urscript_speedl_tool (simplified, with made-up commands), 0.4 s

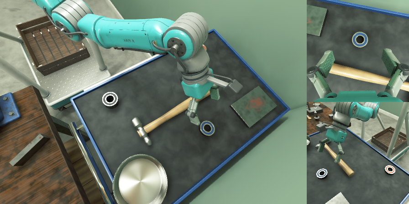R 199 416 137, 47 77 -43, -67 0 -74, 96. Camera 1467, 9 93 35, 100 -9 0

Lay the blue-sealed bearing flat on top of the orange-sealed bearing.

speedl(in_tool([0.006, 0.000, 0.006, 0.00, 0.00, 0.00]), a=5)
rq_move(0)
